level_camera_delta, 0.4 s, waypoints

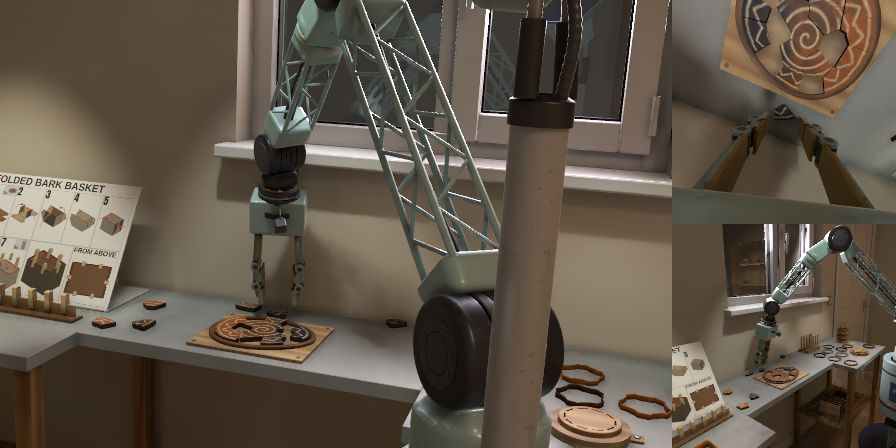R -107 528 1732, 0 97 23, -100 0 3, 60. Base. Camera 586, 1 21 98, 100 -5 0

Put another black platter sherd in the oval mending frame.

R499505509506498500500 B500500500
